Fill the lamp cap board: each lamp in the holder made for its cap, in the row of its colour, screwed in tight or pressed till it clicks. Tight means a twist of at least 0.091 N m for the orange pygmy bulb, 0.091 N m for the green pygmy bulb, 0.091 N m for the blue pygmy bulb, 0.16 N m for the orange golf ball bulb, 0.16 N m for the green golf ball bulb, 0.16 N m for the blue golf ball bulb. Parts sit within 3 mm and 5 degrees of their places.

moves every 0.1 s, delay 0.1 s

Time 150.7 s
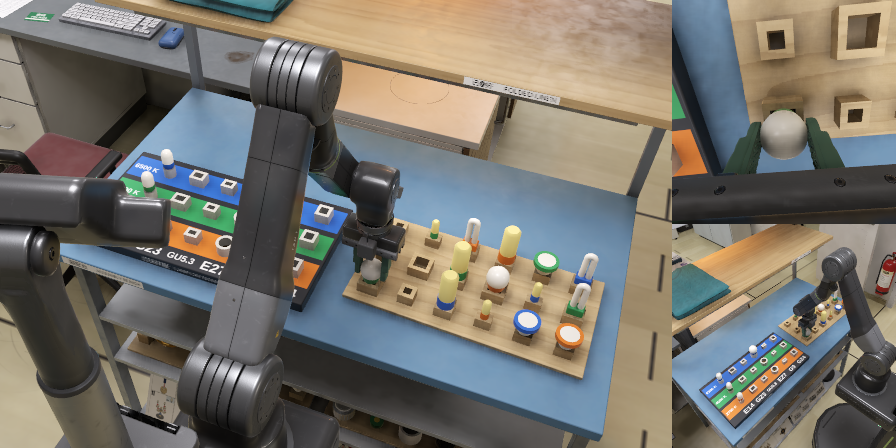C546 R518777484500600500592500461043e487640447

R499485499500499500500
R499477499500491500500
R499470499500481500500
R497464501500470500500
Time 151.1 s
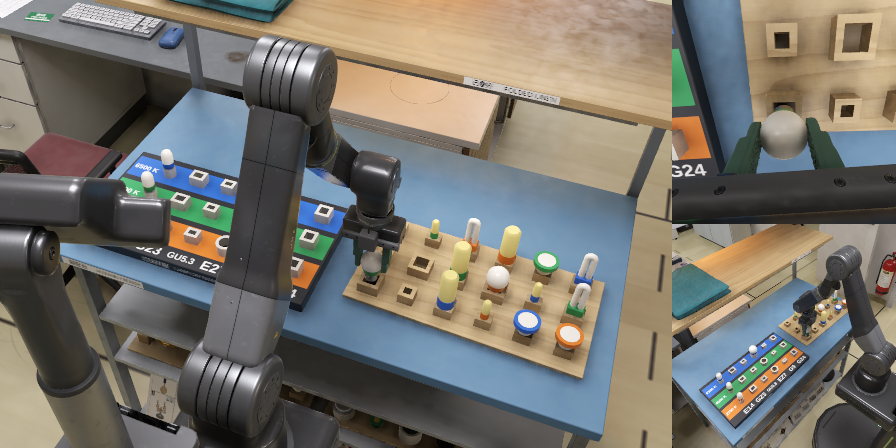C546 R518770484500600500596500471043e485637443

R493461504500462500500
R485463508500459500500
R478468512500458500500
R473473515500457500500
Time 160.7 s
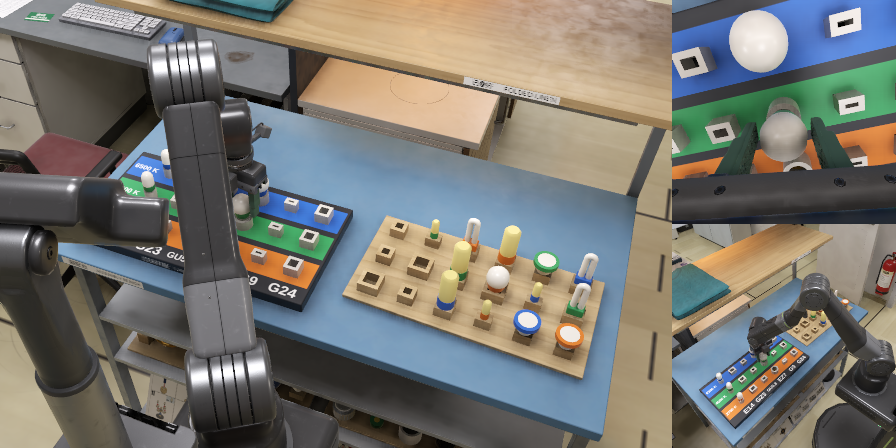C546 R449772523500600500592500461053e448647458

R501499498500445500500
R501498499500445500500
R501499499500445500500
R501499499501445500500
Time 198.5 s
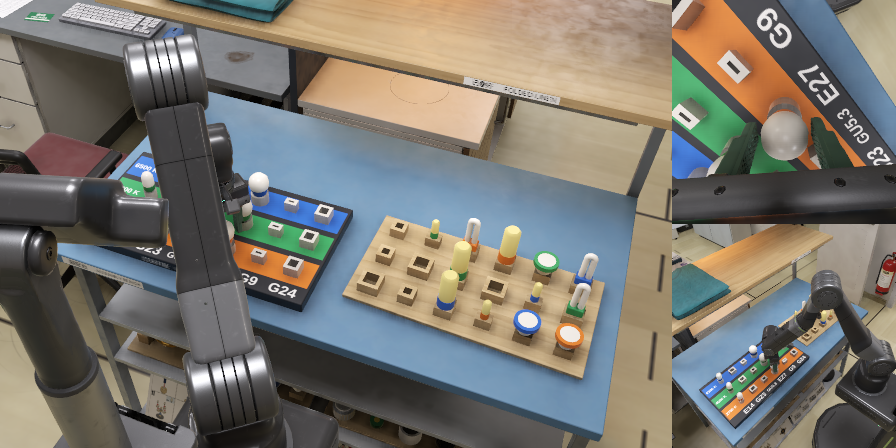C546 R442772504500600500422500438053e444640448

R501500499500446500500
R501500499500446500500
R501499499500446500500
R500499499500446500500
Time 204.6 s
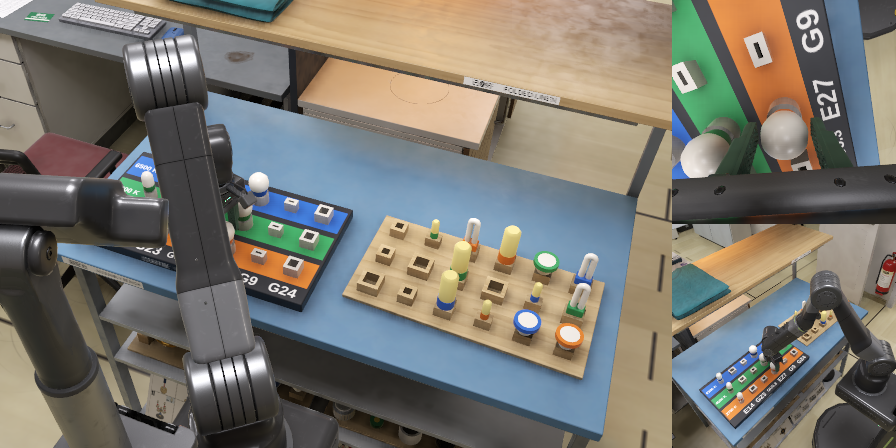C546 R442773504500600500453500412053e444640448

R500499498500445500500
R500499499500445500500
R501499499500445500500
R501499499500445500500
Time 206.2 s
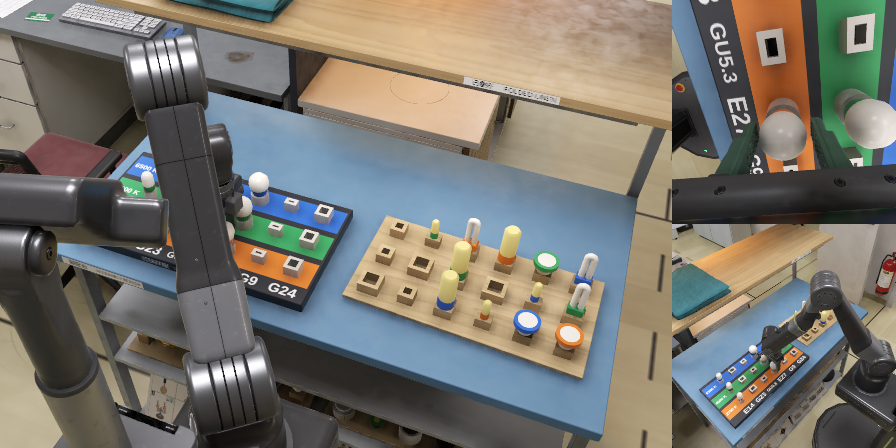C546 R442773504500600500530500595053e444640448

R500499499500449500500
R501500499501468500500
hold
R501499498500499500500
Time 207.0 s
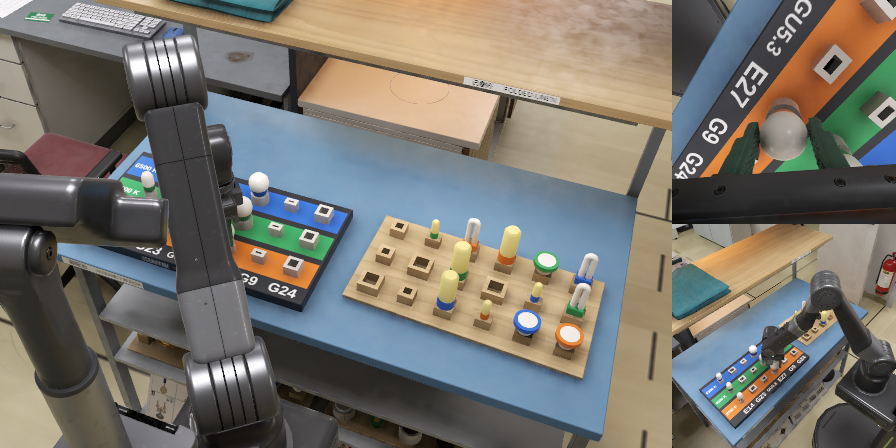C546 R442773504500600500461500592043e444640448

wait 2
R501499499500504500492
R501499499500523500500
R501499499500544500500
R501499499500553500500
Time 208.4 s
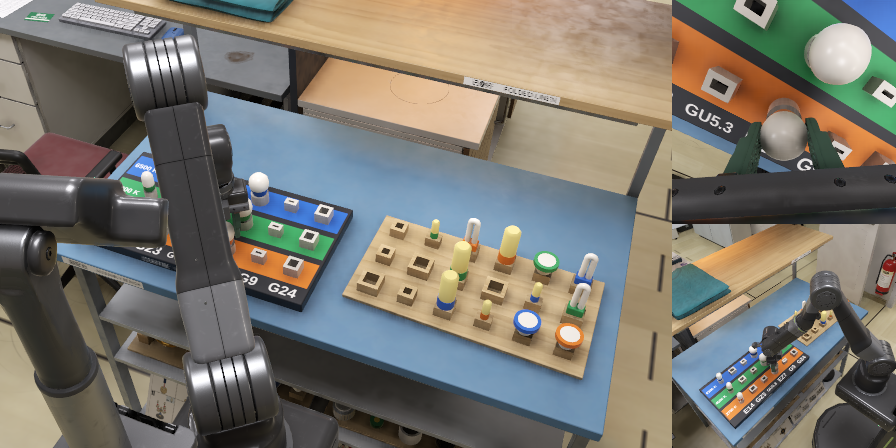C546 R442773504500600500599500516042e444640448

R501499499500555500500
R501499499500555500500
R501499499500555500500
R501499499500555500500
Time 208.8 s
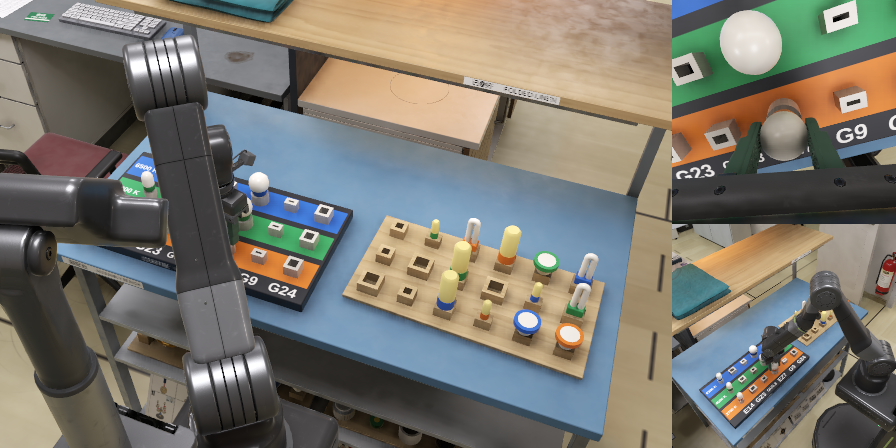C546 R442773504500600500578500438042e444640449

R501499499500555500500
R501499499500555500500
R501499499500555500500
R501499499500555500500
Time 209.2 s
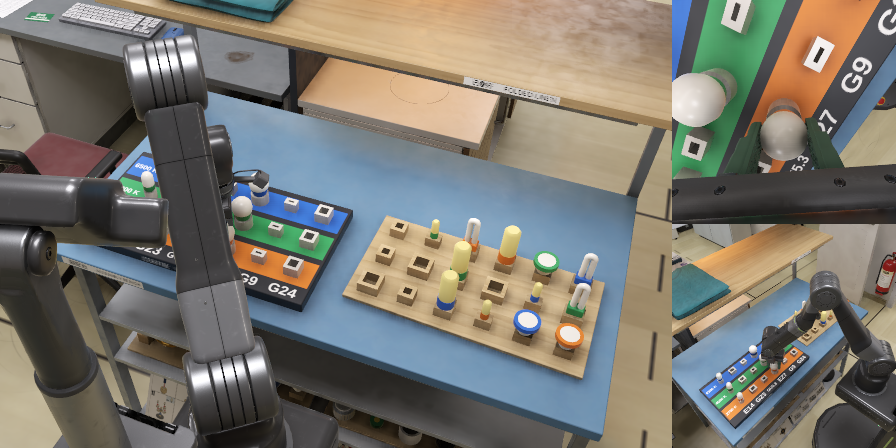C546 R442774504500600500507500400042e444640449

R501499499500554500500
R501499499500548500500
R501499499500541500500
R501499499500531500500
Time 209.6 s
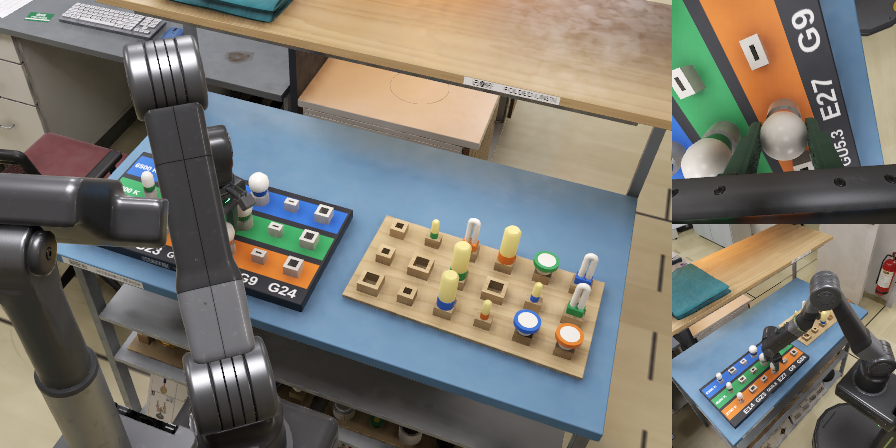C546 R442774504500600500434500424042e444640449

R500499500500523500490
R500499500500513500490
R501499499501506500490
hold
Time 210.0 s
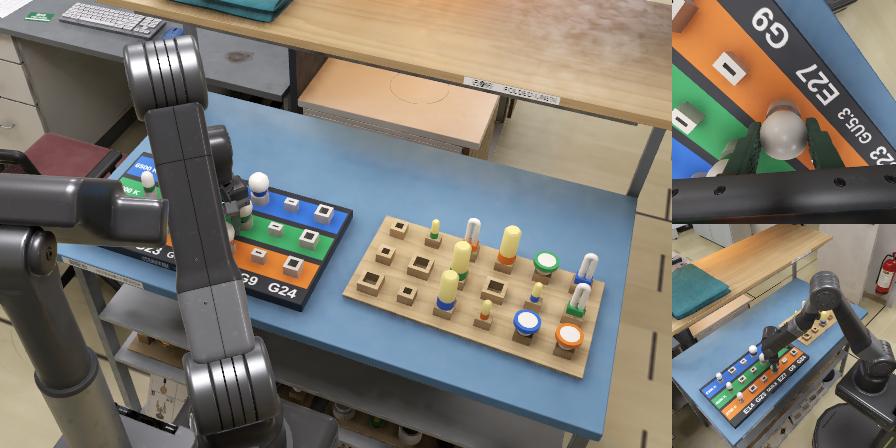C546 R442774504500600499414500449043e444640449

hold
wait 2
R501499499500502499516
hold
hold
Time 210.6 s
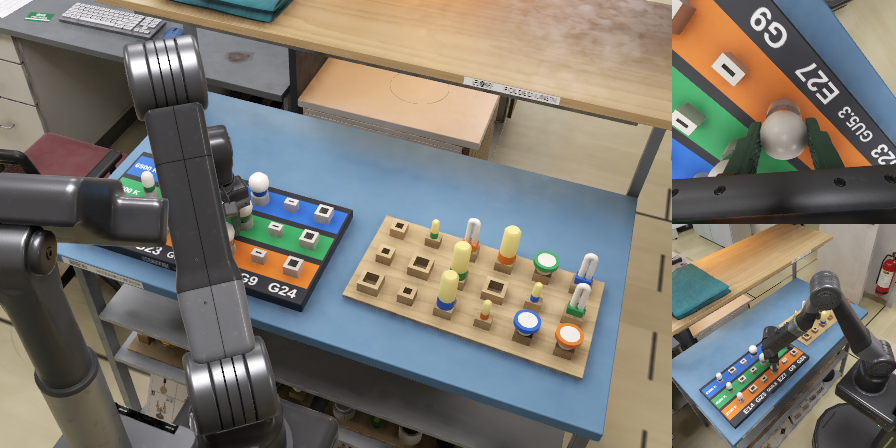C546 R442774504500600500414500450043e444640449

hold
hold
hold
R501494498
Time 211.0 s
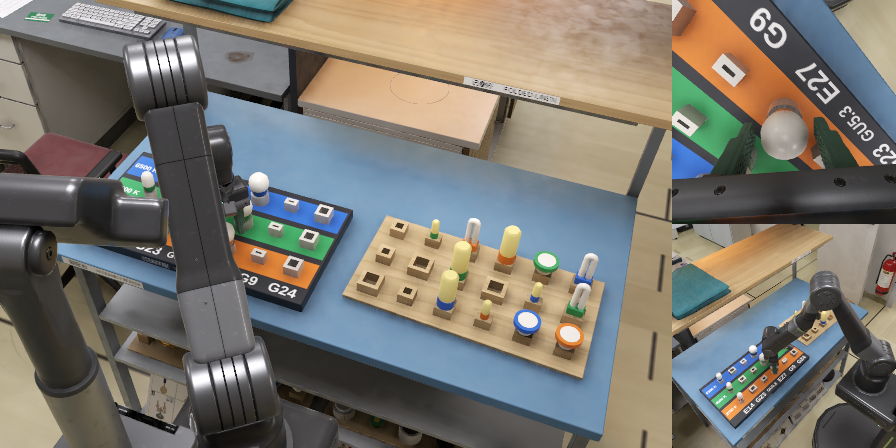C546 R442774504500600500413500451059e443640449

R501484498
R502472498500497500500
R506462498500493501500
R519460495500487501472
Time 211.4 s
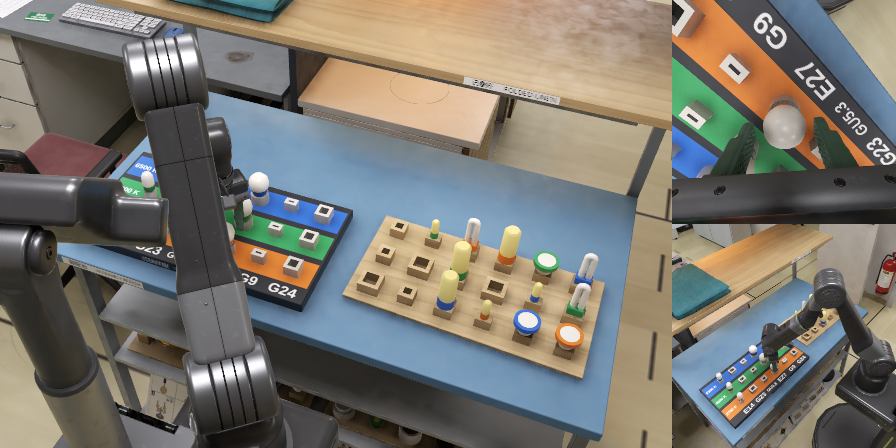C546 R443767504500600500414500449059e445637444

R537464491500482500500
R550474488500479499500
R557483487500478500500
R559491486500477500500
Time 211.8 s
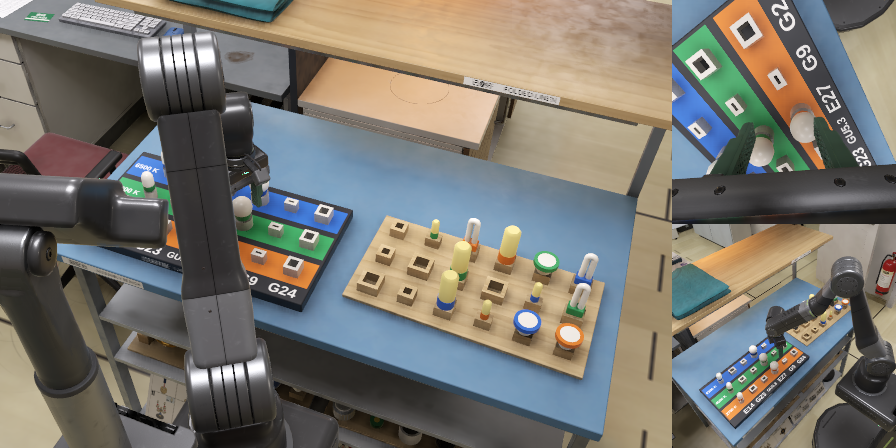C546 R457752501500600500429500430055e454630434

R560496486500477499500
R560499486500478499500
R560500486500478499500
R561500485500477499500
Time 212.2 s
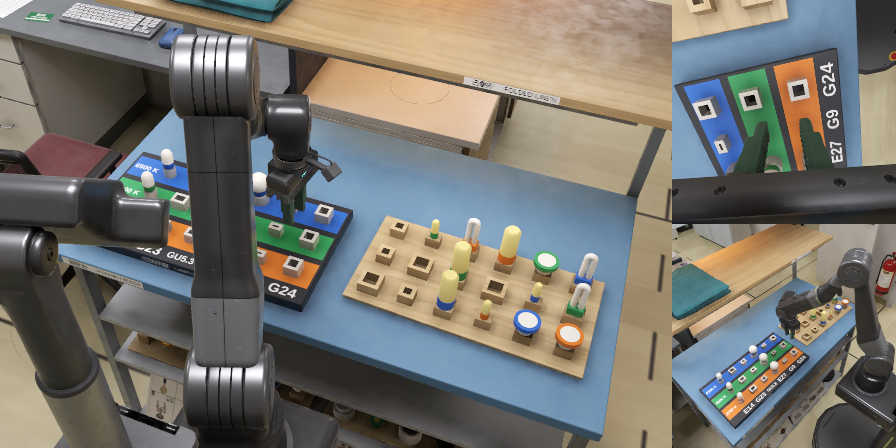C546 R483750496499600501457500410031e465628430

R561500485499477499500
R560500486499478499500
R560500487500478499500
R560501486500477499500
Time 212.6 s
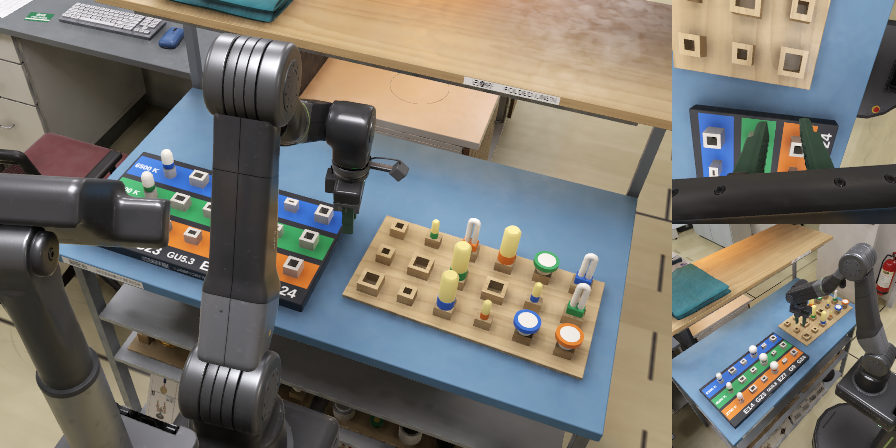C546 R509750490499600500490500401031e476628431

R560500486500477499500
R560500486500478499500
R560501486500478499500
R560501486500477500500
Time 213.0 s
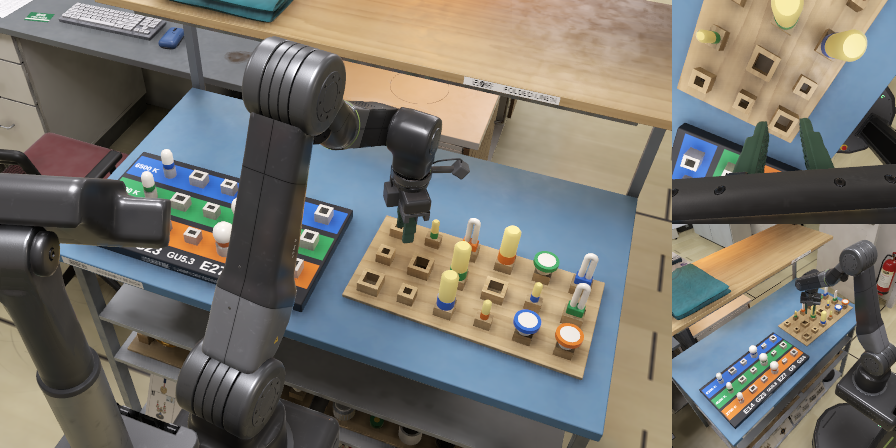C546 R536750485500600500524500403031e489631432

R560502486500477500500
R560504486500478499500
R559506487500478499500
R558508487500477499500
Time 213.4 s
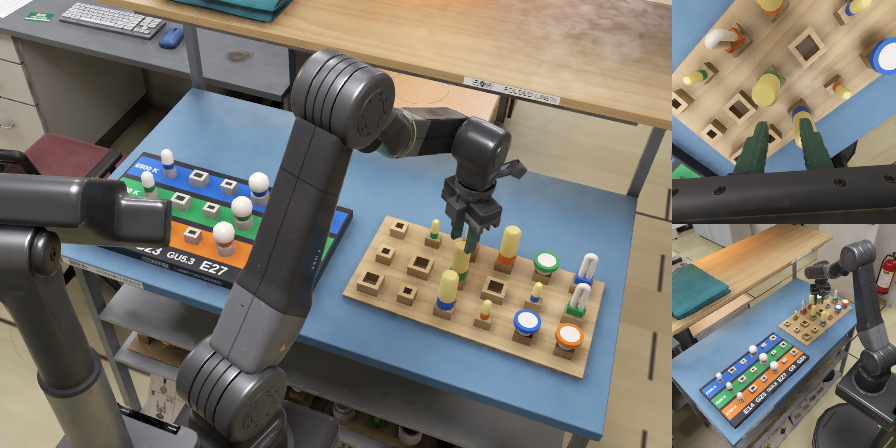C546 R562751480499600501555501417031e504637434

R558510486500477499500
R553510487500478499500
R543509490500478499500
R530507493500480499500
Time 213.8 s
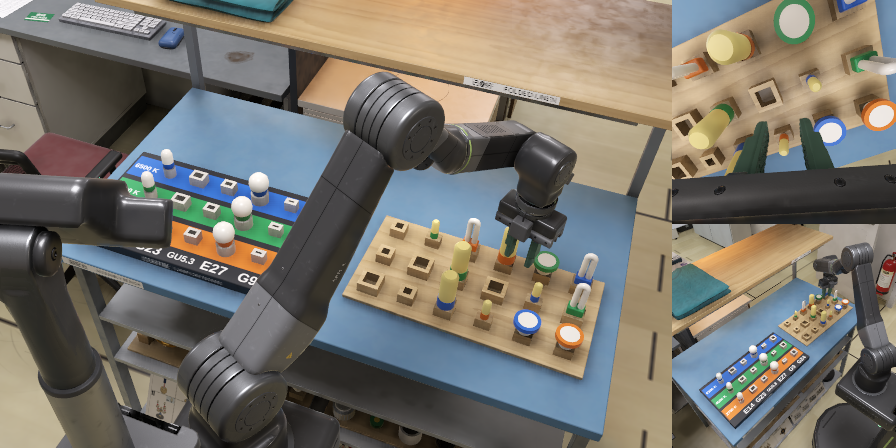C546 R590756474499600500582501443031e523650436

R518504495500484499500
R509501497500490499500
R503500499
hold
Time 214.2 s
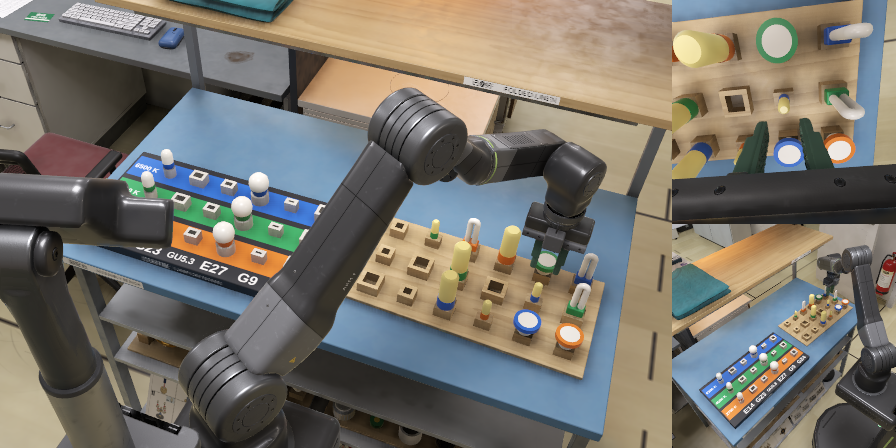C546 R598758473499600500592501461031e526653436

hold
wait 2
R498499500
R496499500
hold
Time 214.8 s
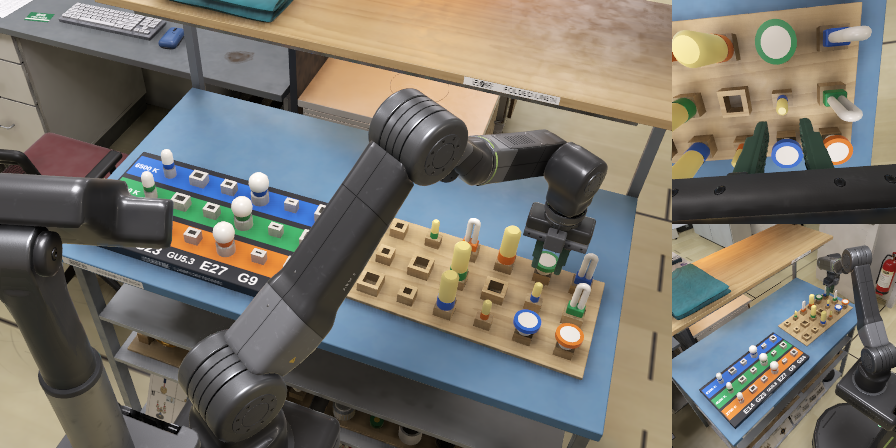C546 R598758473500600500592500461031e526653436

hold
hold
R499510500
R499522500
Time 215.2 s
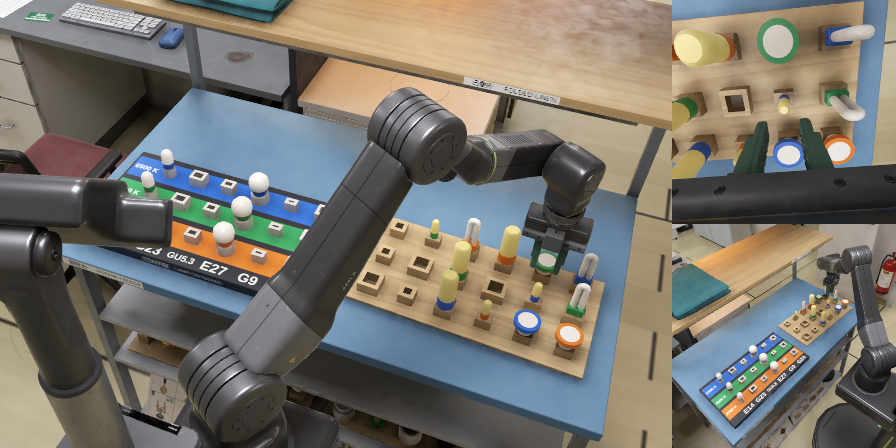C546 R598758473500600500592500461031e526653436

R499533500
R498538499
R498532499
R499522500
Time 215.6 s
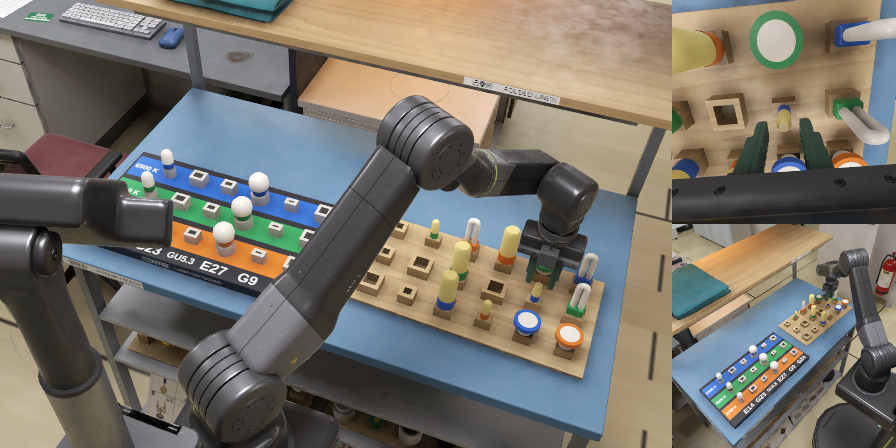C546 R598771473500600500592500461031e530659439

R499512500
R499506499500500499469
hold
R498500499500500500500
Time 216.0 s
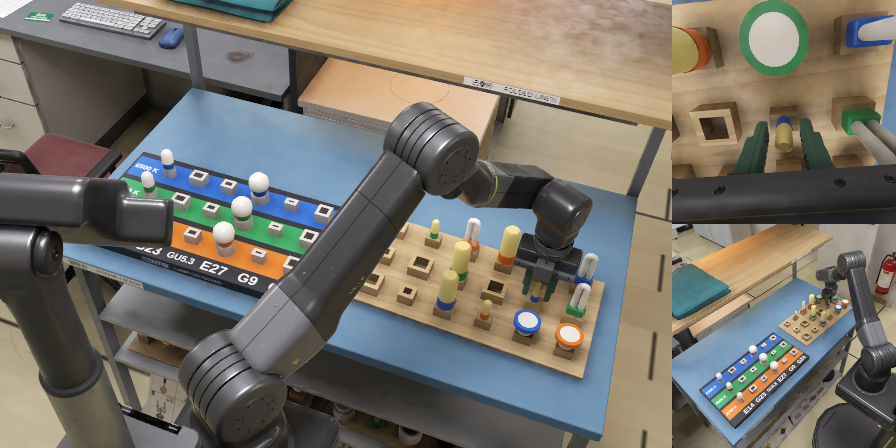C546 R598778473500600500592500461031e532662441

R499499500
hold
hold
R498497499
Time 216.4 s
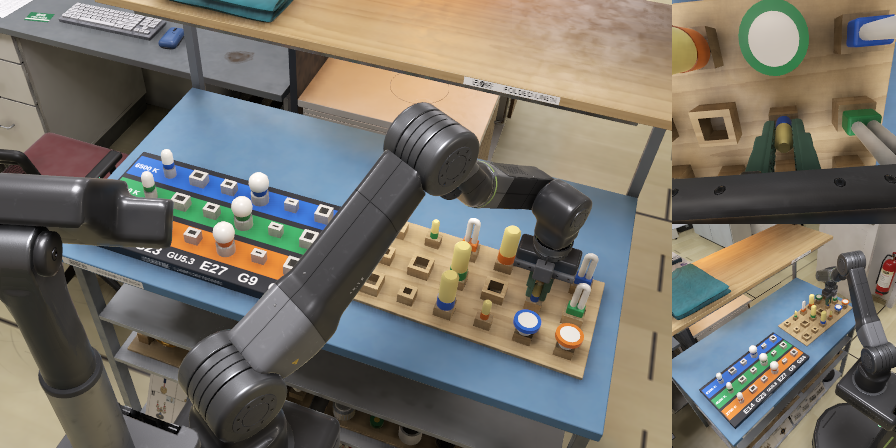C546 R598778473500600500592500461016e532662441

R498489499
R499478500
R499466500
R495458501
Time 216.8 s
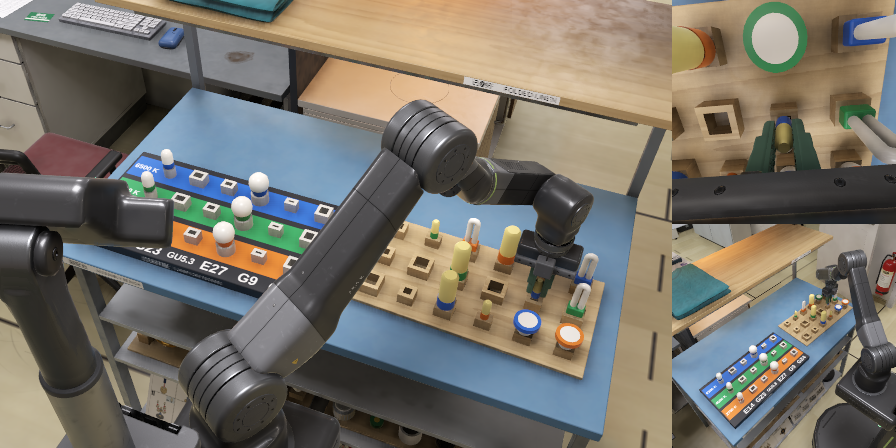C546 R598774473500600500592500461016e530660440

R482456508
R467459517
R456468523500499500500
R451477525
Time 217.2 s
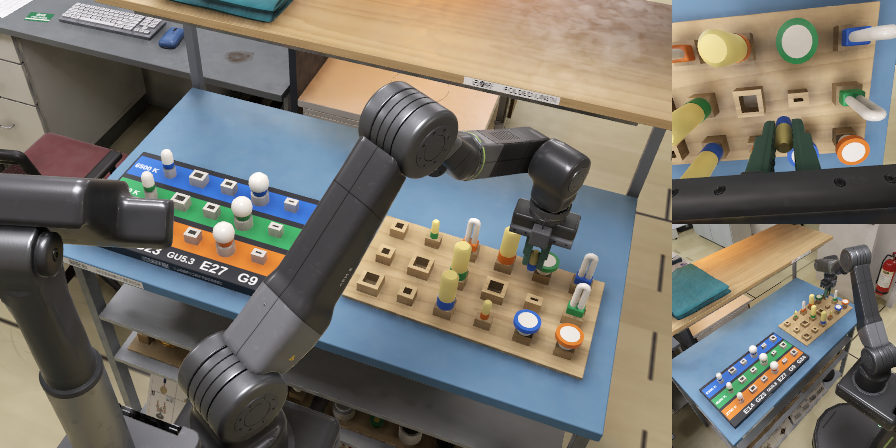C546 R590756477500600500592500461016e521649437

R448485526
R447490527
R447494528
R447496528
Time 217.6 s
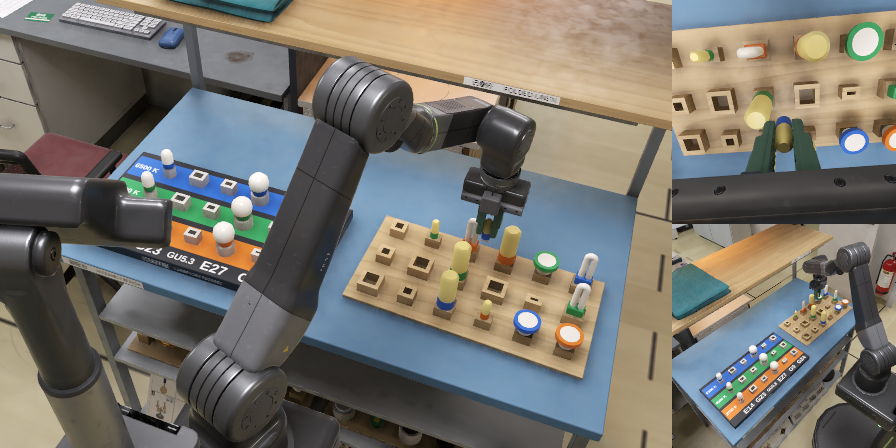C546 R565749490501600500592499462016e503640439

R446498527500499501500
R446499527
R446500527
R446500528
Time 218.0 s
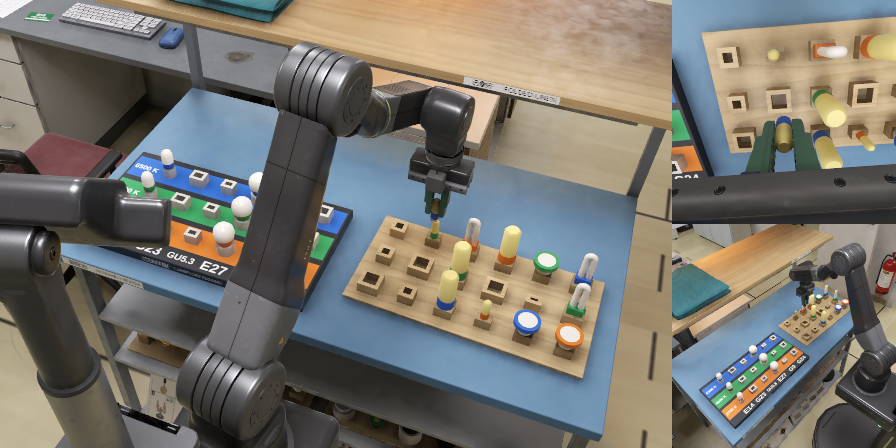C546 R545748500500600500593500463016e494638441

R447499528501499500500
R447499527
R447500527
R447502527
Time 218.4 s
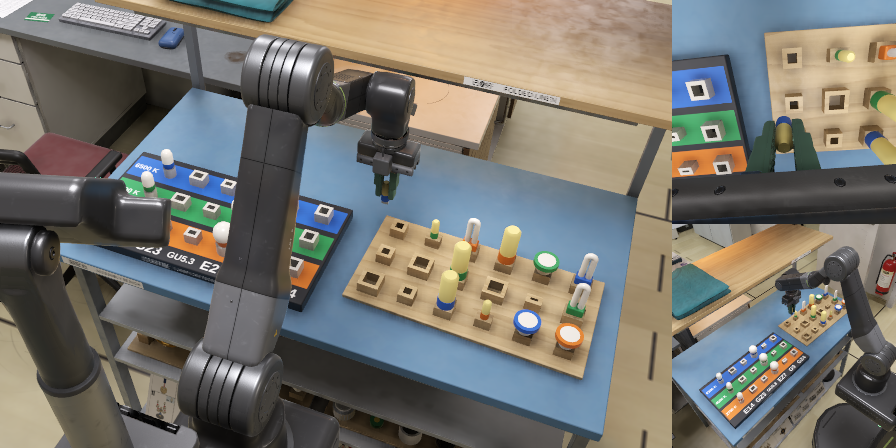C546 R521748512501600500593500463016e483637445

R447504527
R447504527500499501500
R447506527
R449507527
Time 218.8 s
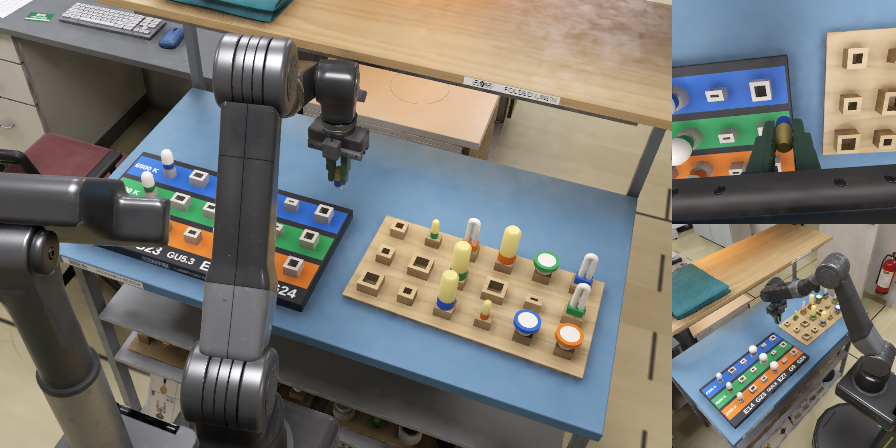C546 R497750524500600500593500464016e472640451

R457508522
R466506517501499500500
R477504511
R487502506
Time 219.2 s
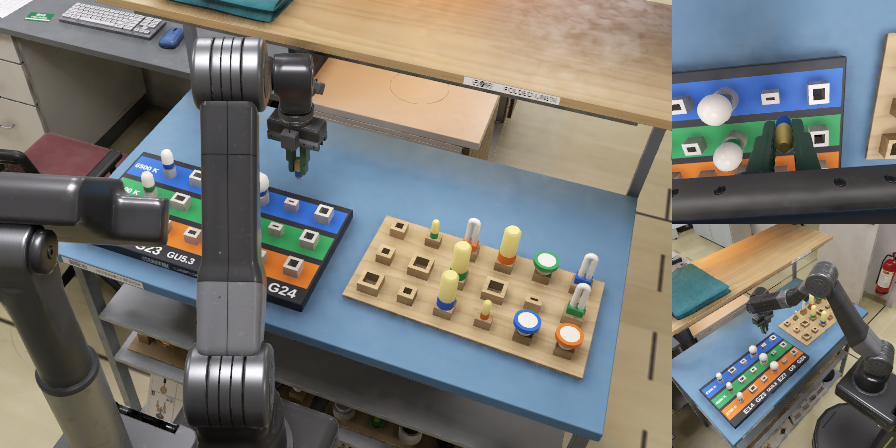C546 R478753534500600500594500465016e463644457

R495500502
hold
hold
hold
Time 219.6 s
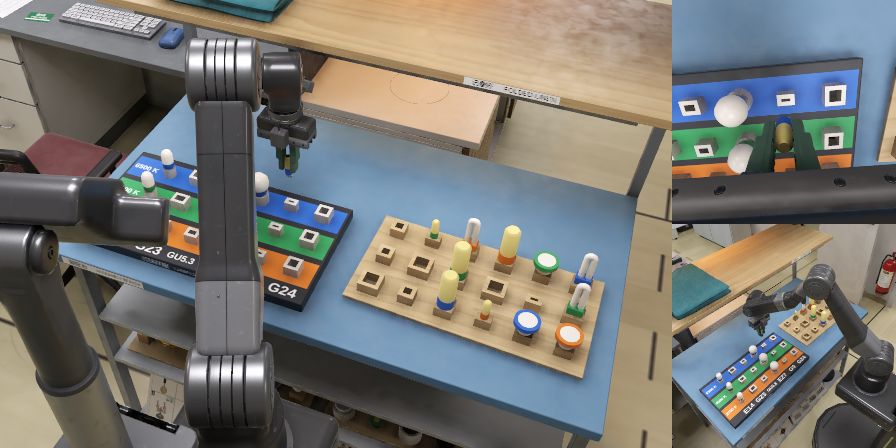C546 R474754536500600500594500465016e461645458

hold
hold
R501500498
R502500498
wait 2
R501499499
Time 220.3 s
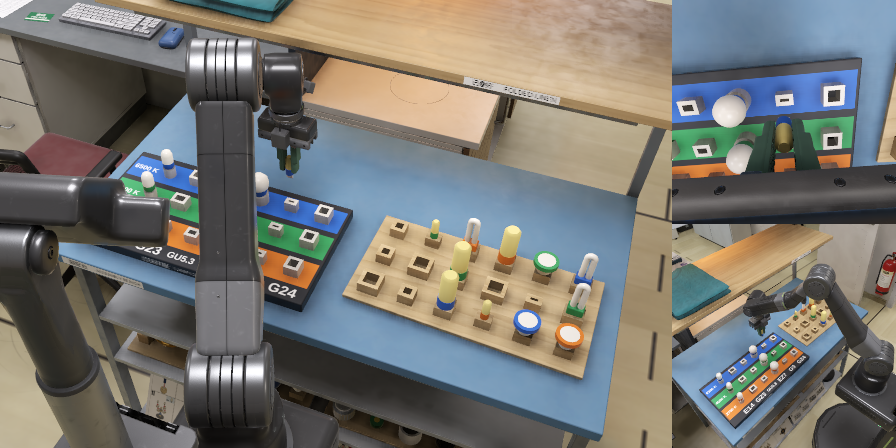C546 R475754535500600500594500465016e461645458

hold
R501502499
R500509498
R500518498
R500525499
R501527499
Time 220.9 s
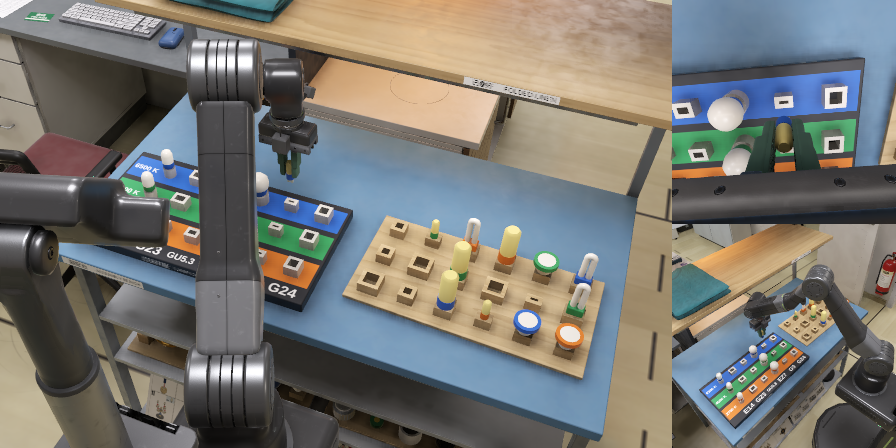C546 R475758535500600500594500465016e461647460

R501524499
R500518498
R500512498
R500507499
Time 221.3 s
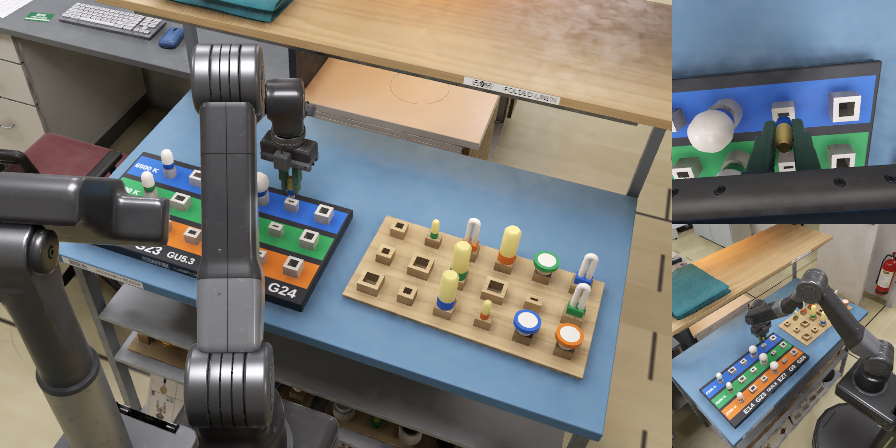C546 R475769535500600500594500465016e461651464

R500507499
R500507499
R501507499
R501507499
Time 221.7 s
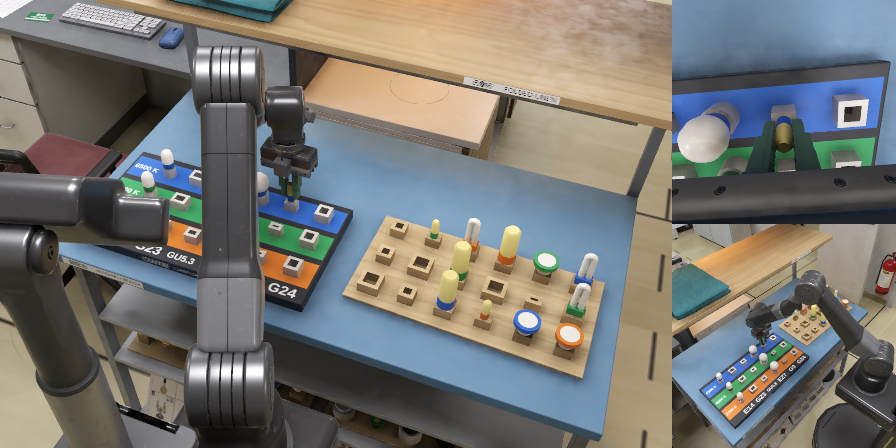C546 R475773535500600500594500465016e461654467

R500511499
R500511499
R500504499
R501498499
